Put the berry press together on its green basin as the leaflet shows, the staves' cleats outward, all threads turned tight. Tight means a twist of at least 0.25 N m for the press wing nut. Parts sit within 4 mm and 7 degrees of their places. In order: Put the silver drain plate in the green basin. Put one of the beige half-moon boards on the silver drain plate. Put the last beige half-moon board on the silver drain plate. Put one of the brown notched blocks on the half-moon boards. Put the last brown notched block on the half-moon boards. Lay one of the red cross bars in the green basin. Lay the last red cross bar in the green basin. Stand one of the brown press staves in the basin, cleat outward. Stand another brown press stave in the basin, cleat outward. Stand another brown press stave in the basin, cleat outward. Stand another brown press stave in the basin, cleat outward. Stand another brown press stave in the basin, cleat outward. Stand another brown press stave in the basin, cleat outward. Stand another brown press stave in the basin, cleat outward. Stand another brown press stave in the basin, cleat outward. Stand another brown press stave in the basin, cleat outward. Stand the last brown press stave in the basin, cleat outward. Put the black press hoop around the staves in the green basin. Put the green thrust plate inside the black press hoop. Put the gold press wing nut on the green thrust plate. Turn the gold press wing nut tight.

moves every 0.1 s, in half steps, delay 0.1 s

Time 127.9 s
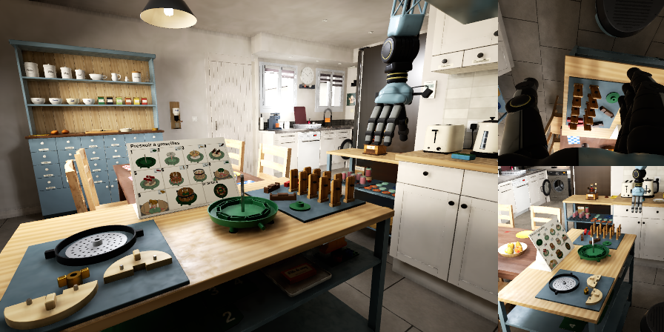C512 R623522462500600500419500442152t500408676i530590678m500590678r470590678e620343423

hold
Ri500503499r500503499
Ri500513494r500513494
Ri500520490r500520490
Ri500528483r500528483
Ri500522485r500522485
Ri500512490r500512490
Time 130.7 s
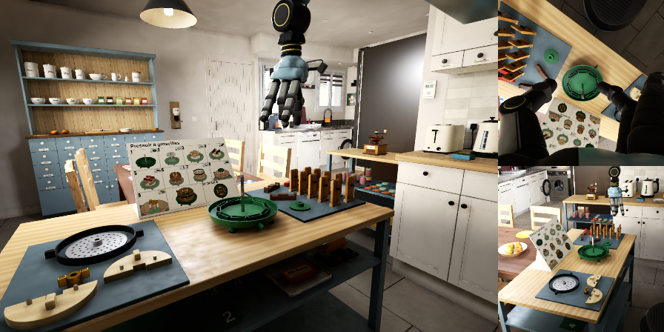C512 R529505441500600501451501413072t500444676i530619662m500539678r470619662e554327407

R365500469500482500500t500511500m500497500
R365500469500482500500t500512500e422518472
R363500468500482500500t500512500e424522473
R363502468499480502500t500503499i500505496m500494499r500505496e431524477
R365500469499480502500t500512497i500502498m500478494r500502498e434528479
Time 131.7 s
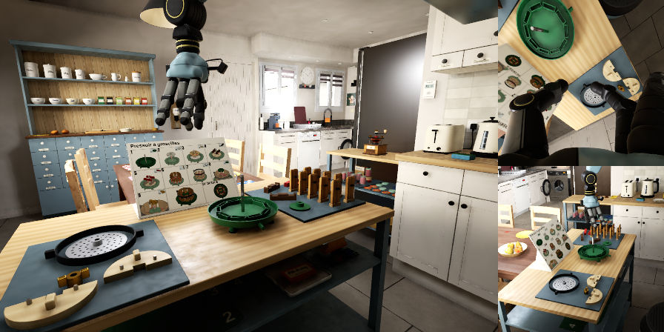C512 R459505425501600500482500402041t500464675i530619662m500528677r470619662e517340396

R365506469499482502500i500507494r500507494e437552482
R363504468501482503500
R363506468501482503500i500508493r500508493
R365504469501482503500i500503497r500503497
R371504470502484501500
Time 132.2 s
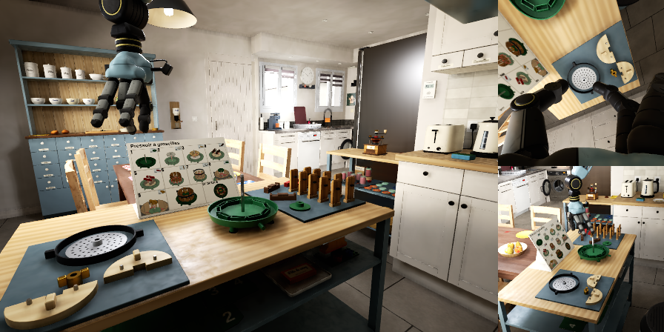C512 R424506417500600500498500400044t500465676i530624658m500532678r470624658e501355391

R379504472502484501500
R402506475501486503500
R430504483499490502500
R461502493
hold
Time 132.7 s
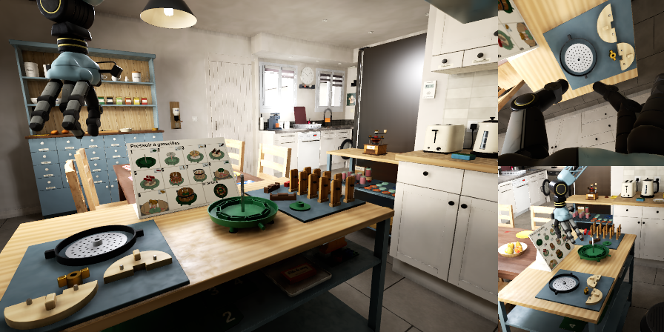C512 R396508410501600500510500401044t500465676i530625657m500532678r470625657e488372387

R498500499501500503500
hold
hold
R502504501
R502510501e497508496
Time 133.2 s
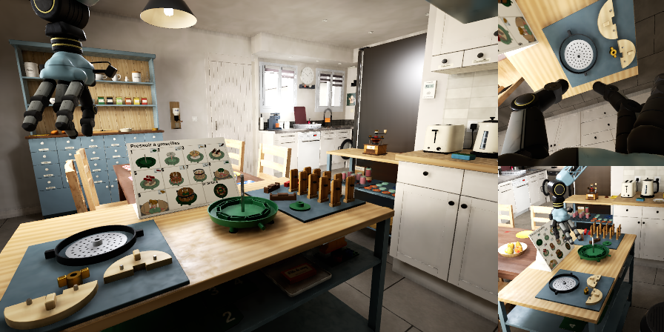C512 R394508410500600500511500401044t500465676i530625657m500532678r470625657e487373386

R502518501e498518495
R500528500e499530497
R500536500e500538500
R500544500e500544500
R500552500e497550501
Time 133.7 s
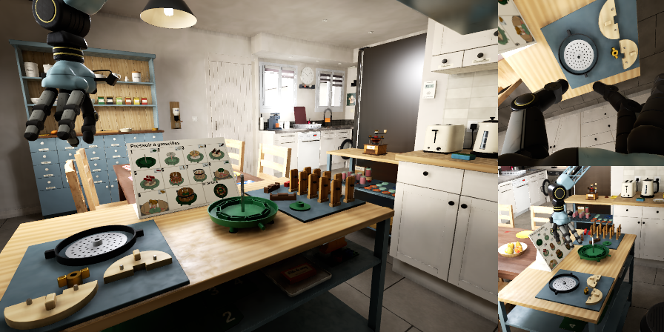C512 R394513410500600500511500401044t500465676i530625657m500532678r470625657e487378386

R501554498e497550501
R500548500e500546500
R502546501e500546500
R502544501e500546500
R500544500e500546500
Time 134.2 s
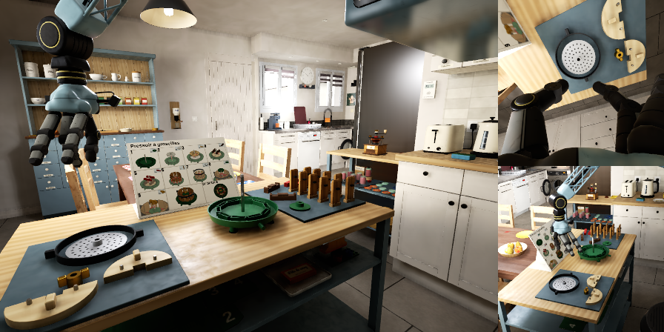C512 R394526410500600500511500401044t500465676i530625657m500532678r470625657e486391386

R500544500e500546500
R500546500e500546500
R502544501e500544500
R500544500e500544500
R501542498e500544500
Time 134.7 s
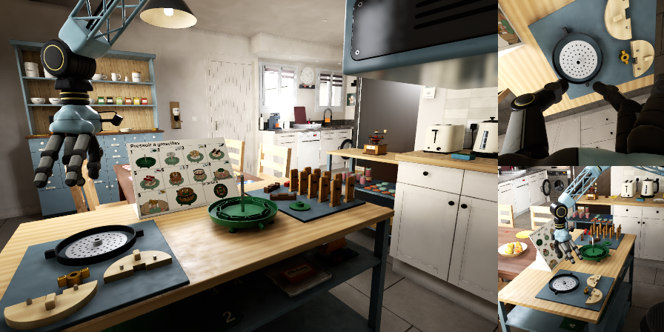C512 R394538410500600500511500401044t500465676i530625657m500532678r470625657e486403386

R501544498e500546500
R500544500e500546500
R502546501e500548500
R502546501e500546500
R502548501e500548500
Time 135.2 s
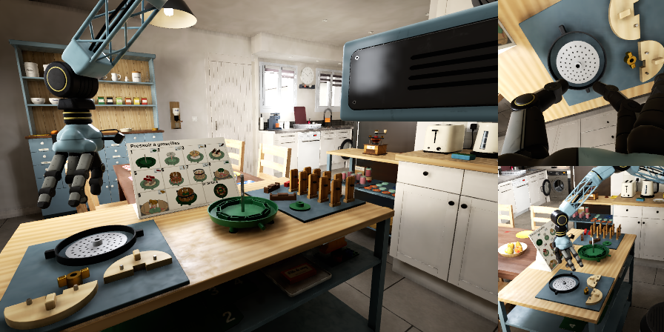C512 R394550410500600500511500401044t500465676i530625657m500532678r470625657e486414386

R500546500e500548500
R500548500e500550500
R500548500e500550500
R500548500e500548500
R500546500e500546500
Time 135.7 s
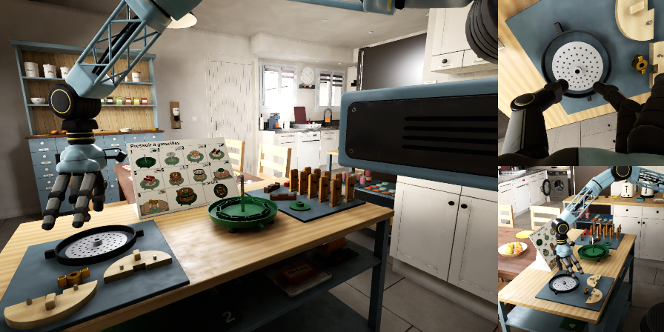C512 R395562410500600500511500401044t500465676i530625657m500532678r470625657e486427386

R500544500e500544500
R500538500e500540500
R500530500e503534499
R500520500e503524499
Re503514499
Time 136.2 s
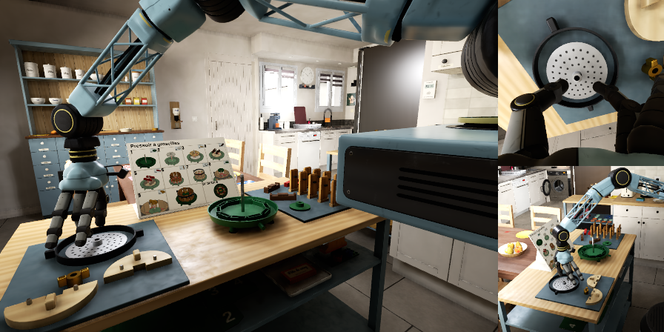C512 R394572410500600500511500401044t500465676i530625657m500532678r470625657e487437386

R502502501
hold
hold
R500502500
hold
R500510504t500503500m500497500
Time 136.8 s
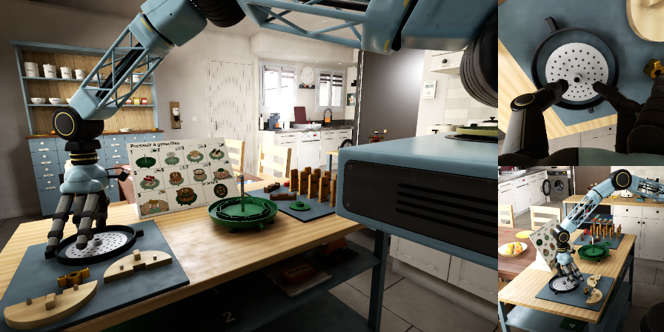C512 R394574410500600500511500401044t500465676i530625657m500532678r470625657e487439386

R498522512t500504500m500495500
R499534515t500504500
R499536511t500501500m500499500
R501530503t500509498i500496503m500487496r500496503
R500524500t500501500i500501500m500499500r500501500
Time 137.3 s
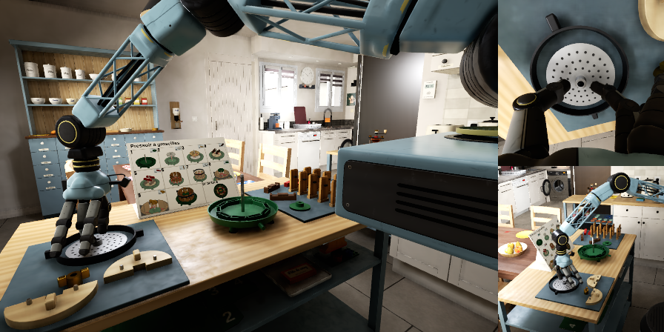C512 R394579413500600500511500401036t500468675i530625657m500528678r470625657e486444388

R500514500t500504499i500500501m500494498r500500501
Rt500498501i500502498m500505502r500502498
hold
Rt500497502
Rt500497502m500502501
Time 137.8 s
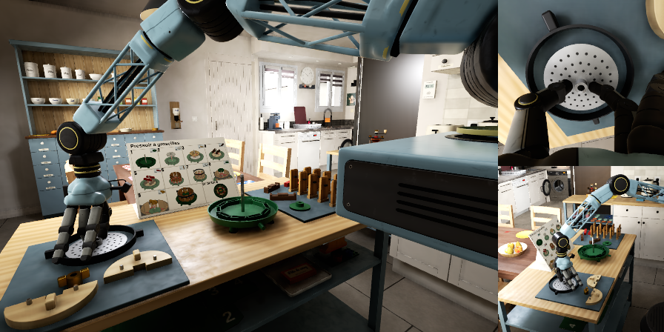C512 R394582413500600500511500401029t500472675i530622660m500525677r470622660e485446388

Rt500501501m500498501
Rt500503501m500496501
Rt500504500
Rt500505500m500494500
R500506500t500505500m500494500
Rt500505500m500494500
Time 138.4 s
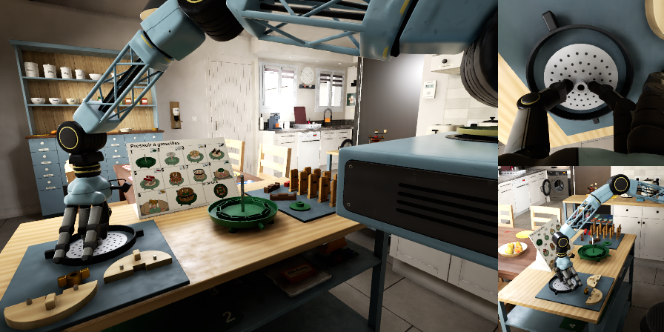C512 R394582412500600500511500401025t500474676i530619662m500523678r470619662e485446388

Rt500505500m500499500
Rt500505500
Rt500507497i500505496m500487495r500505496
Rt500518492i500502499m500469486r500502499
Rt500527486i500497502m500454474r500497502
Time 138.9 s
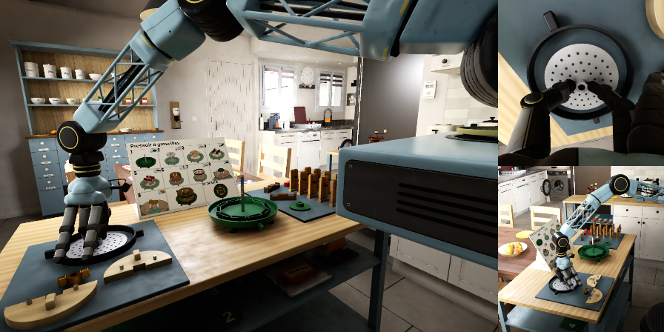C512 R394582413500600500511500401019t500479676i530619662m500521679r470619662e485446388

Rt500529485i500492506m500453472r500492506
Ri500492506r500492506
Ri500492506r500492506
Ri500492505r500492505
Ri500492505r500492505
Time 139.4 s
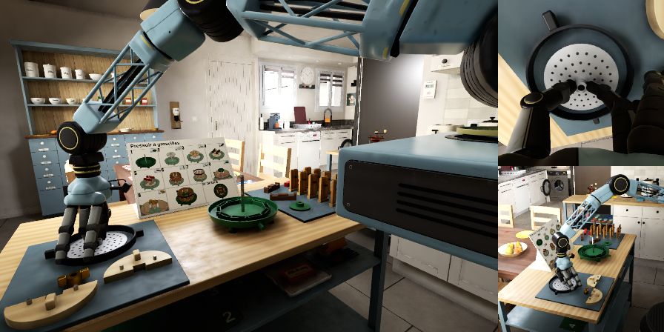C512 R394582413500600500511500401015t500480675i530612667m500519678r470612667e485446388

Ri500492505r500492505
Ri500492504r500492504
hold
hold
Ri500495502r500495502
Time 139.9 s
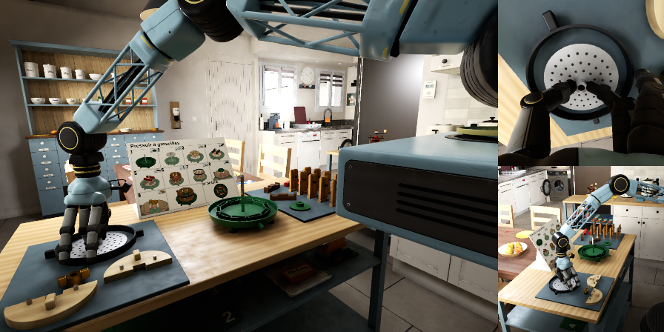C512 R394582413500600500511500401015t500480675i530600674m500519678r470600674e485446388

hold
R502498501
R504488502
R505476503
R507468504
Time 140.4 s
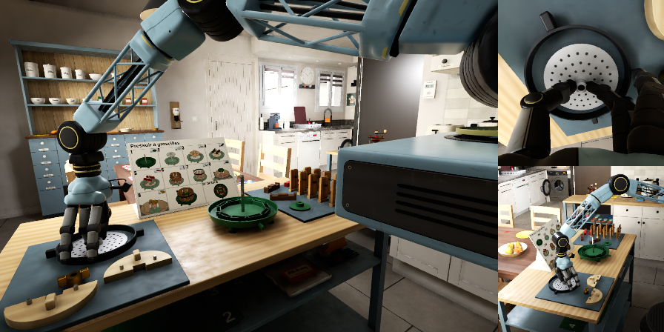C512 R394581413500600500511500401015t500480675i530596676m500519678r470597675e485445388

R516458508
R527448514501498498500
R541420522
R552398525500496500500
R561384530
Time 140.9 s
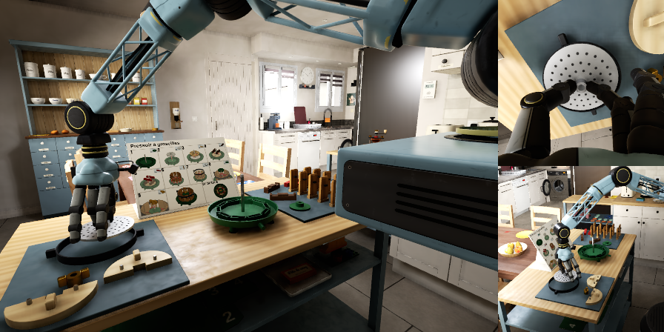C512 R401567416500600501512501401015t500480675i530595676m500519678r470596676e491435389

R566380533498496499500
R573386537498496499500
R585396545498496499500
R602420552498496499500
R614446558499496497500e579434513
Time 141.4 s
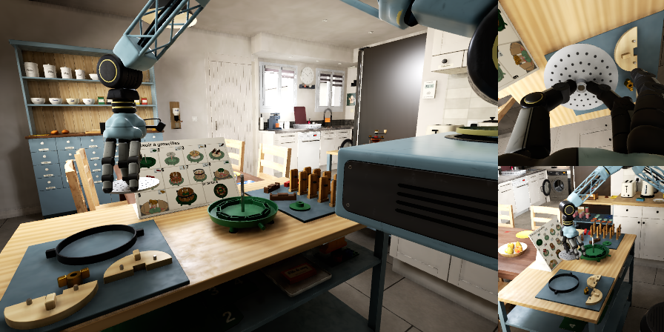C512 R420540426499600500516501401015t500480675i530595676m500519678r470596676e510410392

R621474562499496497500
R625490564500496500500
R626500565500496500500
R626504565498496499500
R616506559499496497500
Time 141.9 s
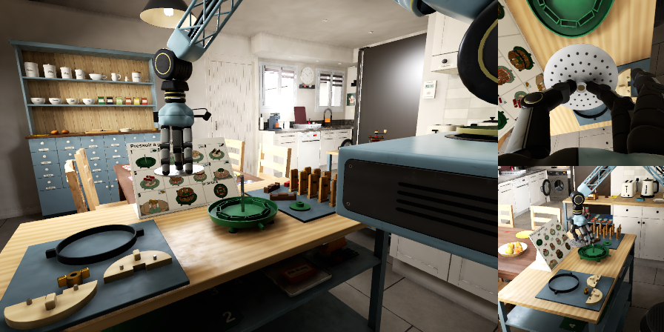C512 R451535441499600501520501402015t500480675i530595676m500519678r470596676e530397396

R602508552
R577504539500498500500
R554504526500498500500
R533506515
R519508510
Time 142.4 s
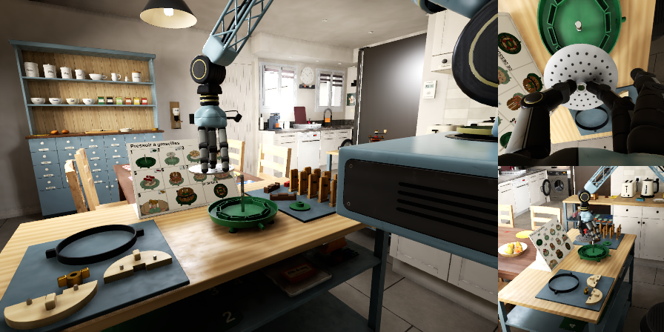C512 R472537452499600500522500402015t500480675i530595676m500519678r470596676e544393401

R511512506
R507514504
R502512501
hold
hold
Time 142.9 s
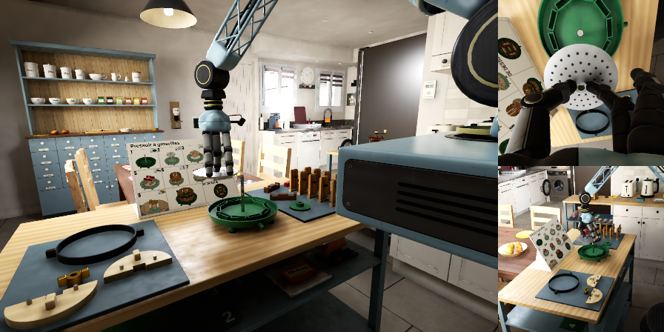C512 R474541453500600500522500402015t500480675i530595676m500519678r470596676e545394403

hold
Rt500528486i500509496r500509496
Ri500518490r500518490
Ri500518489r500518489
Ri500517488r500517488
Ri500515488r500515488
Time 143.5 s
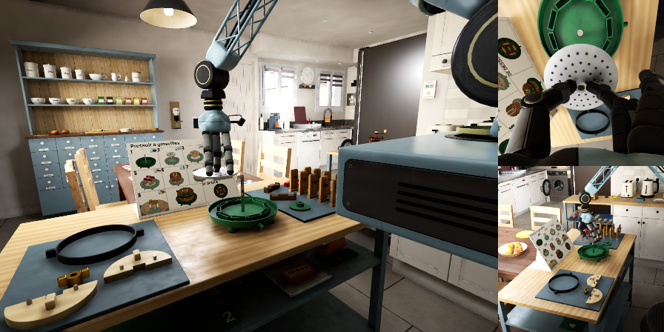C512 R474541453500600500522500402015t500480675i530610668m500519678r470610668e544394403

hold
Ri500507494r500507494
Ri500504497
hold
hold
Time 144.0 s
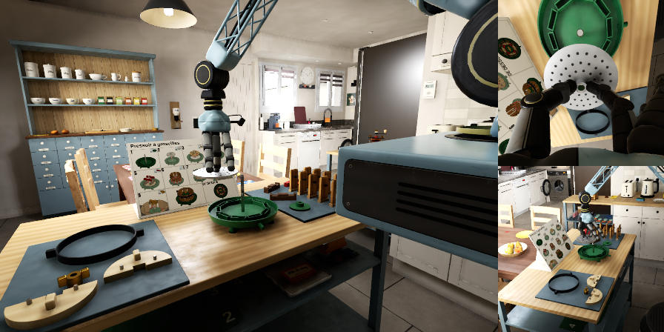C512 R474540453500600500522500402015t500480675i530626655m500519678r470625656e544394403

R516498504
R531498510
R552498516e522490501
R562500519498500499500
R567500519
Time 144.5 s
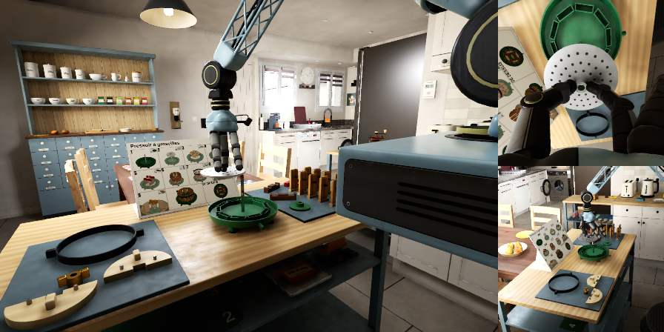C512 R481541455500600500522500402015t500480675i530626655m500519678r470626656e547393403

R566500521
R556498518
R544500512
R523502508
R508504502
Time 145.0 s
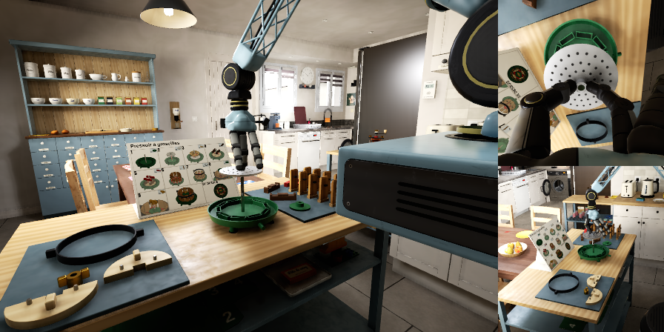C512 R495541460500600500522500402015t500480675i530626655m500519678r470626656e556391404

R500506500
R498504499
R500502500
R500502500
R501504498
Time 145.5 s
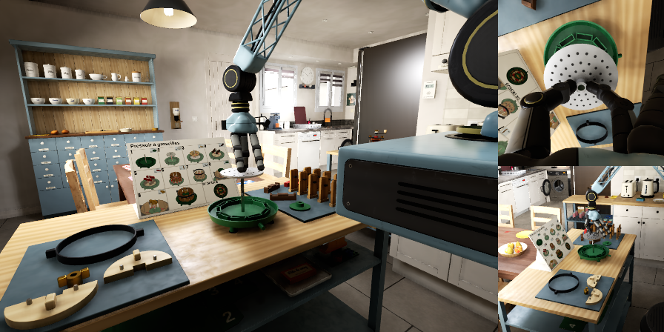C512 R495543460501600500522499402015t500480675i530626655m500519678r470626656e556391405

R501504498
R500504500
R500506500
R500510500
R500514500
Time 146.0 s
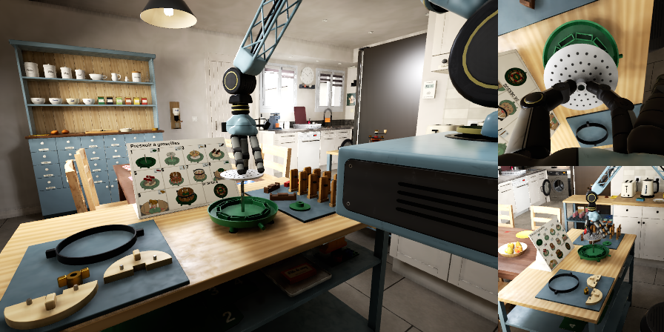C512 R495545460500600500522499402015t500480675i530626655m500519678r470626656e555392406

R500520500
R500530500
R501542498
R501552498
R501556498
